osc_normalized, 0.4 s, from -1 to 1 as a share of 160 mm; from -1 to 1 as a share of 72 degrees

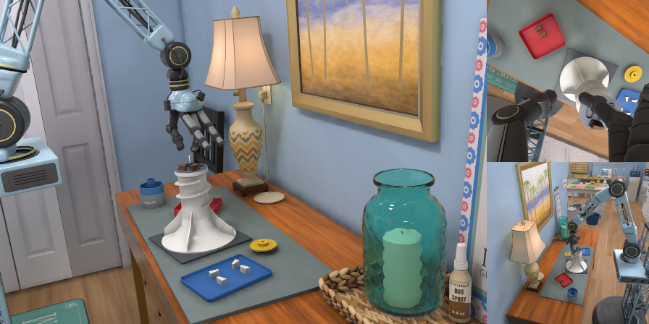R 560 -124 1056, 1 0 -100, 34 -94 0, 36, tips 0 -31 176, 30 122 159, 0 29 178, -30 123 159. Camera -22 -1596 1414, 45 85 -26, 87 -49 -8

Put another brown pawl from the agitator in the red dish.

[-0.267, -0.448, 0.143, -0.002, -0.001, -0.148, 0.53, 0.000, 0.000, 0.000, 0.000, 0.000, 0.000, 0.000, 0.000, 0.000, 0.000, 0.000, 0.000]
